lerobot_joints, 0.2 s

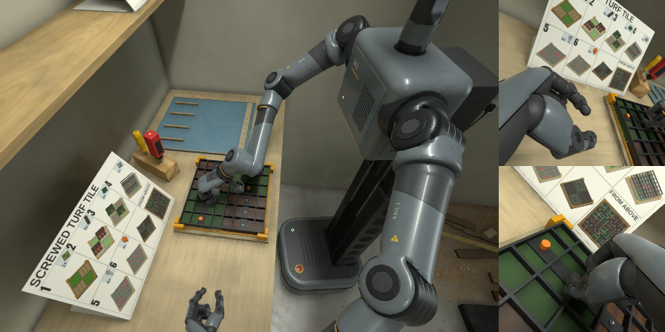R joints 46 22 -80 82 7 -62 85, 575 50 917, 7 1 -100, 99 9 7, 0, tips 33 52 115, 25 45 62, 6 40 65, -13 37 60. L joints 36 69 -83 48 9 67 134, 542 403 1011, -16 -90 -41, -98 10 18, 11, tips 17 -27 123, 25 -65 125, 6 -44 75, -13 -40 67. Torso joints 826. Base. Camera 447 561 1726, -3 -63 -77, -100 5 0
{"right_j1.pos": 45.9, "right_j2.pos": 21.8, "right_j3.pos": -79.5, "right_j4.pos": 82.0, "right_j5.pos": 7.4, "right_j6.pos": -62.1, "right_j7.pos": 85.1, "right_grip.pos": 0, "right_thumb_x.pos": 33.1, "right_thumb_y.pos": 51.7, "right_thumb_z.pos": 115.3, "right_index_x.pos": 25.1, "right_index_y.pos": 45.0, "right_index_z.pos": 62.5, "right_middle_x.pos": 5.6, "right_middle_y.pos": 40.3, "right_middle_z.pos": 64.7, "right_ring_x.pos": -13.0, "right_ring_y.pos": 37.3, "right_ring_z.pos": 59.5, "left_j1.pos": 35.8, "left_j2.pos": 68.8, "left_j3.pos": -82.5, "left_j4.pos": 48.4, "left_j5.pos": 9.5, "left_j6.pos": 67.1, "left_j7.pos": 133.9, "left_grip.pos": 11, "left_thumb_x.pos": 16.8, "left_thumb_y.pos": -27.2, "left_thumb_z.pos": 123.3, "left_index_x.pos": 25.2, "left_index_y.pos": -65.3, "left_index_z.pos": 124.9, "left_middle_x.pos": 5.6, "left_middle_y.pos": -44.0, "left_middle_z.pos": 74.6, "left_ring_x.pos": -13.1, "left_ring_y.pos": -40.5, "left_ring_z.pos": 66.7, "t1.pos": 826.0, "forward.pos": 0.0, "left.pos": 0.0, "turn_left.pos": 0.0}

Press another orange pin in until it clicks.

{"right_j1.pos": 48.0, "right_j2.pos": 16.0, "right_j3.pos": -79.7, "right_j4.pos": 76.5, "right_j5.pos": 8.4, "right_j6.pos": -62.7, "right_j7.pos": 85.1, "right_grip.pos": 0, "right_thumb_x.pos": 37.8, "right_thumb_y.pos": 61.7, "right_thumb_z.pos": 104.4, "right_index_x.pos": 25.1, "right_index_y.pos": 44.1, "right_index_z.pos": 62.8, "right_middle_x.pos": 5.6, "right_middle_y.pos": 40.3, "right_middle_z.pos": 64.8, "right_ring_x.pos": -12.8, "right_ring_y.pos": 36.9, "right_ring_z.pos": 59.8, "left_j1.pos": 35.6, "left_j2.pos": 69.2, "left_j3.pos": -82.3, "left_j4.pos": 49.3, "left_j5.pos": 9.4, "left_j6.pos": 66.6, "left_j7.pos": 133.7, "left_grip.pos": 11, "left_thumb_x.pos": 16.2, "left_thumb_y.pos": -26.4, "left_thumb_z.pos": 123.1, "left_index_x.pos": 25.3, "left_index_y.pos": -65.8, "left_index_z.pos": 124.8, "left_middle_x.pos": 5.6, "left_middle_y.pos": -44.0, "left_middle_z.pos": 73.9, "left_ring_x.pos": -13.1, "left_ring_y.pos": -40.5, "left_ring_z.pos": 66.8, "t1.pos": 826.8, "forward.pos": 0.1, "left.pos": 0.0, "turn_left.pos": 0.0}
